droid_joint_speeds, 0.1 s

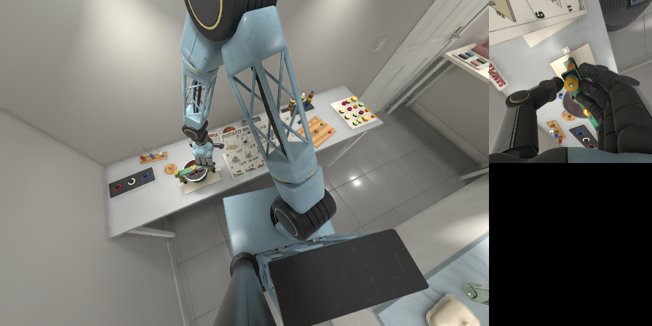R joints -23 35 15 128 -25 20 -103, 467 288 183, 0 0 -100, -94 33 0, 26, tips 0 -24 176, 30 22 178, 0 24 179, -30 22 178. Torso joints 702. Base. Camera 1 190 983, 44 -10 -89, -22 -97 0

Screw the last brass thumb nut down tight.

[-0.31, -0.06, -0.35, 0.02, 0.56, -0.08, 1.09, 0.93, 0.000, 0.041, -0.020, 0.000, -0.030, -0.010, 0.000, -0.025, -0.017, 0.000, -0.030, -0.010, 0.000, 0.000, 0.000, 0.00]
